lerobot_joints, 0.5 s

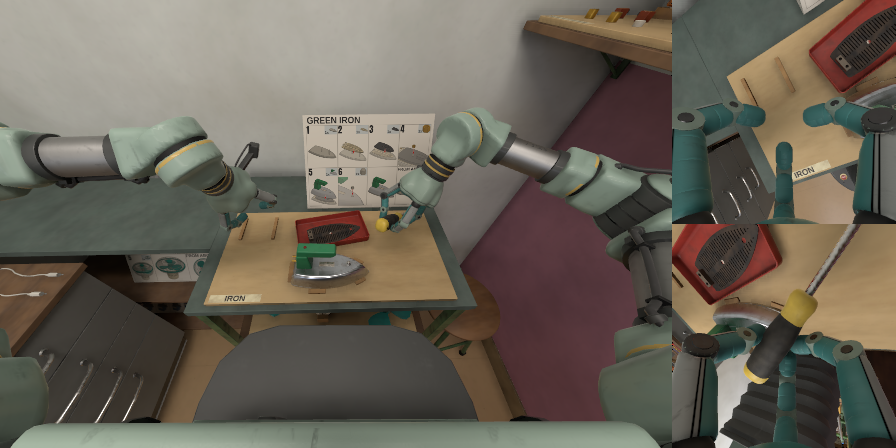R joints 85 45 -81 102 -103 96 -17, 475 -142 149, -11 41 -91, -73 -66 -21, 21, tips 0 -28 146, 9 10 142, -10 11 142. L joints 104 49 -96 131 -139 99 -35, 486 196 197, 48 -2 -88, 1 -100 3, 40, tips 0 28 132, 24 -14 133, -24 -14 133. Torso joints 388. Base. Camera 105 0 561, 67 0 -75, 0 -100 0
{"right_j1.pos": 85.4, "right_j2.pos": 44.7, "right_j3.pos": -80.6, "right_j4.pos": 102.0, "right_j5.pos": -102.6, "right_j6.pos": 95.7, "right_j7.pos": -17.0, "right_grip.pos": 15, "right_thumb_x.pos": 0.0, "right_thumb_y.pos": -28.0, "right_thumb_z.pos": 145.6, "right_index_x.pos": 8.7, "right_index_y.pos": 10.1, "right_index_z.pos": 142.3, "right_middle_x.pos": -9.8, "right_middle_y.pos": 10.5, "right_middle_z.pos": 142.3, "left_j1.pos": 103.9, "left_j2.pos": 48.7, "left_j3.pos": -96.1, "left_j4.pos": 130.9, "left_j5.pos": -139.5, "left_j6.pos": 99.1, "left_j7.pos": -35.2, "left_grip.pos": 28, "left_thumb_x.pos": 0.0, "left_thumb_y.pos": 28.1, "left_thumb_z.pos": 132.4, "left_index_x.pos": 23.9, "left_index_y.pos": -13.9, "left_index_z.pos": 132.6, "left_middle_x.pos": -24.3, "left_middle_y.pos": -13.8, "left_middle_z.pos": 132.8, "t1.pos": 388.5, "forward.pos": 0.0, "left.pos": 0.0, "turn_left.pos": 0.0}

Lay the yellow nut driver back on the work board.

{"right_j1.pos": 89.3, "right_j2.pos": 37.2, "right_j3.pos": -96.3, "right_j4.pos": 102.7, "right_j5.pos": -123.0, "right_j6.pos": 100.2, "right_j7.pos": -13.6, "right_grip.pos": 4, "right_thumb_x.pos": 0.0, "right_thumb_y.pos": 9.9, "right_thumb_z.pos": 122.6, "right_index_x.pos": 2.8, "right_index_y.pos": -15.9, "right_index_z.pos": 130.1, "right_middle_x.pos": -4.7, "right_middle_y.pos": -15.5, "right_middle_z.pos": 131.3, "left_j1.pos": 103.9, "left_j2.pos": 48.7, "left_j3.pos": -96.1, "left_j4.pos": 131.0, "left_j5.pos": -139.4, "left_j6.pos": 99.2, "left_j7.pos": -35.2, "left_grip.pos": 28, "left_thumb_x.pos": 0.0, "left_thumb_y.pos": 27.7, "left_thumb_z.pos": 133.1, "left_index_x.pos": 23.8, "left_index_y.pos": -14.1, "left_index_z.pos": 132.9, "left_middle_x.pos": -24.3, "left_middle_y.pos": -13.4, "left_middle_z.pos": 133.2, "t1.pos": 388.4, "forward.pos": 0.1, "left.pos": -0.2, "turn_left.pos": 0.0}
